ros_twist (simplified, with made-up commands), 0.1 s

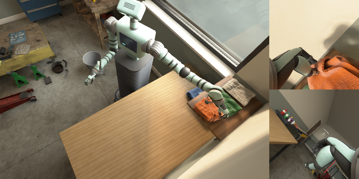R 483 -143 173, 58 1 -81, 81 1 58, 42, tips 13 12 104, 18 66 105, 4 67 105. L 135 920 356, 14 36 -92, -33 -86 -39, 1, tips 5 -26 104, 18 -38 104, 3 -42 107. Base. Camera 789 601 1342, -39 -28 -88, -61 79 3

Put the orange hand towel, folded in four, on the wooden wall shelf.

right_twist: {linear: {x: 0.000, y: 0.000, z: 0.000}, angular: {x: 0.00, y: 0.00, z: 0.00}}
right_gripper: {position: 0.042}
right_thumb: {thumb_x: 0.000, thumb_y: 0.000, thumb_z: 0.000}
right_index: {index_x: 0.000, index_y: 0.000, index_z: 0.000}
right_middle: {middle_x: 0.000, middle_y: 0.000, middle_z: 0.000}
left_twist: {linear: {x: 0.002, y: 0.002, z: -0.004}, angular: {x: 0.00, y: 0.00, z: 0.00}}
left_gripper: {position: 0.000}
left_thumb: {thumb_x: -0.005, thumb_y: 0.022, thumb_z: 0.015}
left_index: {index_x: 0.001, index_y: -0.023, index_z: 0.014}
left_middle: {middle_x: -0.002, middle_y: -0.020, middle_z: 0.001}
cmd_vel: {linear: {x: 0.000, y: 0.000}, angular: {z: 0.00}}
